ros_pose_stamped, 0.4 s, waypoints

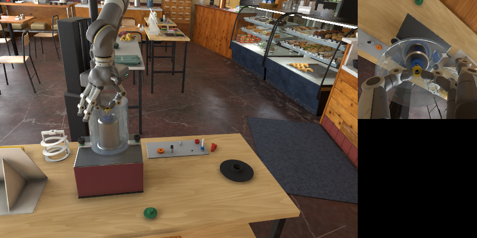R 354 -547 338, 0 -1 -100, -59 -81 1, 16, tips 0 -22 158, 30 100 175, 0 18 160, -30 94 176. Base. Camera 800 -1384 787, -16 87 -47, 97 21 6
pose: {position: {x: 0.3544, y: -0.5473, z: 0.3381}, orientation: {x: 0.951, y: -0.310, z: 0.001, w: 0.006}}
gripper: {position: 0.0162}
thumb: {thumb_x: 0.0000, thumb_y: -0.0216, thumb_z: 0.1580}
index: {index_x: 0.0303, index_y: 0.0997, index_z: 0.1747}
middle: {middle_x: 0.0000, middle_y: 0.0179, middle_z: 0.1599}
ring: {ring_x: -0.0303, ring_y: 0.0945, ring_z: 0.1763}
base: {forward: 0.0000, left: 0.0000, turn_left: 0.000}

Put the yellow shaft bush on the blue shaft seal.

pose: {position: {x: 0.3547, y: -0.5471, z: 0.3380}, orientation: {x: 0.951, y: -0.310, z: 0.001, w: 0.006}}
gripper: {position: 0.0186}
thumb: {thumb_x: 0.0000, thumb_y: -0.0234, thumb_z: 0.1577}
index: {index_x: 0.0303, index_y: 0.1000, index_z: 0.1745}
middle: {middle_x: 0.0000, middle_y: 0.0197, middle_z: 0.1599}
ring: {ring_x: -0.0303, ring_y: 0.0944, ring_z: 0.1764}
